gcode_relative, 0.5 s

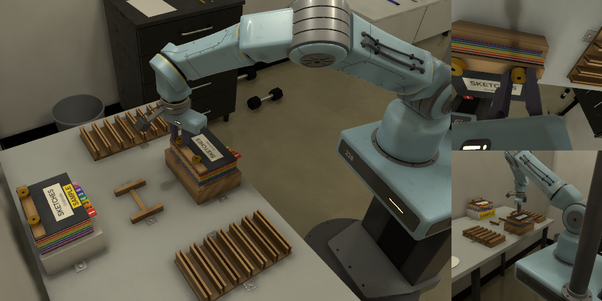R 603 -208 876, 0 0 -100, 56 -83 0, 20. Base. Camera 806 508 1507, -32 -67 -67, -92 39 5

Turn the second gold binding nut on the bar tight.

G91 G1 X-10.0 Y0.1 Z-0.1 A0.2 B0.0 C-61.5 S12.4
